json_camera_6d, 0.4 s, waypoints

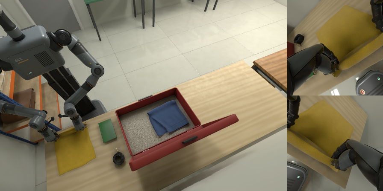R -700 322 1153, -10 25 96, 40 90 -19, 1, tips 17 39 122, 24 56 124, 6 58 124, -13 51 121. L -523 253 1191, -9 26 96, -40 -89 20, 0, tips 15 -39 123, 24 -54 124, 6 -56 124, -13 -50 121. Base. Camera 1172, -4 -53 -85
{"right": {"position": [-0.700, 0.322, 1.153], "rotation": [0.913, -0.362, 0.190, 0.397, 0.897, -0.194], "gripper": 0.001, "thumb": [0.017, 0.039, 0.122], "index": [0.024, 0.056, 0.124], "middle": [0.006, 0.058, 0.124], "ring": [-0.013, 0.051, 0.121]}, "left": {"position": [-0.523, 0.253, 1.191], "rotation": [-0.912, 0.366, -0.185, -0.400, -0.894, 0.200], "gripper": 0.000, "thumb": [0.015, -0.039, 0.123], "index": [0.024, -0.054, 0.124], "middle": [0.006, -0.056, 0.124], "ring": [-0.013, -0.050, 0.121]}, "base": [0.000, 0.000, 0.000]}

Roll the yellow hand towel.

{"right": {"position": [-0.695, 0.336, 1.152], "rotation": [0.913, -0.360, 0.190, 0.368, 0.930, -0.006], "gripper": 0.000, "thumb": [0.021, 0.069, 0.108], "index": [0.022, 0.038, 0.117], "middle": [0.006, 0.049, 0.120], "ring": [-0.013, 0.051, 0.121]}, "left": {"position": [-0.517, 0.266, 1.189], "rotation": [-0.912, 0.365, -0.186, -0.373, -0.928, 0.011], "gripper": 0.000, "thumb": [0.021, -0.071, 0.107], "index": [0.023, -0.037, 0.116], "middle": [0.006, -0.047, 0.120], "ring": [-0.013, -0.050, 0.121]}, "base": [0.000, 0.000, 0.000]}
